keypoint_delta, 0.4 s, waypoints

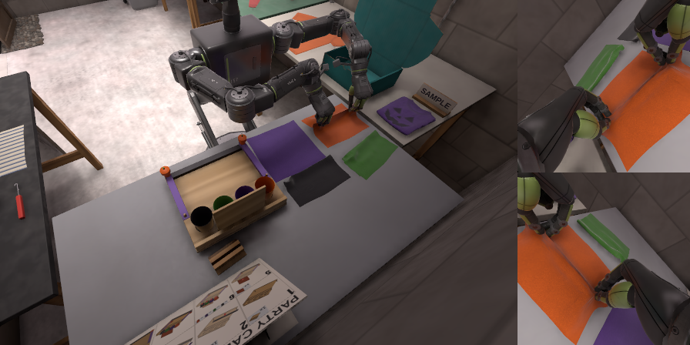R 266 678 711, -1 100 2, 73 2 -69, 0, tips 17 40 126, 24 51 126, 9 51 127, -10 43 56, -22 42 51. L 415 678 803, -1 100 2, -30 -2 95, 0, tips 16 -44 122, 24 -57 125, 6 -55 124, -10 -43 56, -22 -42 51. Base. Camera 725, 1 83 56, 100 -1 0

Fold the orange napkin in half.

R512460488493499507499501501t500520493i497492497m497489494r500500500l501499501 L511460487497499510499501502t500492497i499503498m500505498r500500500l500500500 B500500500
